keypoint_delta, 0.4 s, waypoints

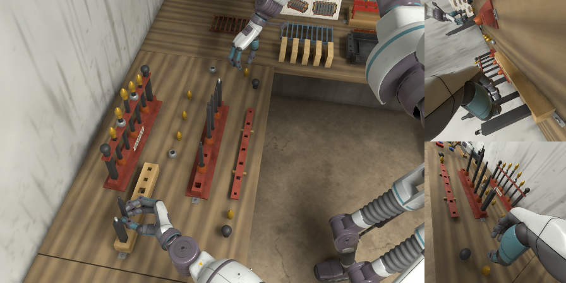R 127 1058 1289, 0 100 0, -86 0 -51, 34, tips 21 31 153, 33 85 155, 9 85 155. L -258 1061 581, -96 19 20, -20 0 -98, 8, tips 22 -43 153, 34 -71 154, 9 -72 154. Camera 1172, 0 77 63, 100 0 0

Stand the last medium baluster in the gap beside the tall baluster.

R500500500504500502496500498t500500500i500500500m500501500 L500493500502500508498500492t501484495i498507498m499507497
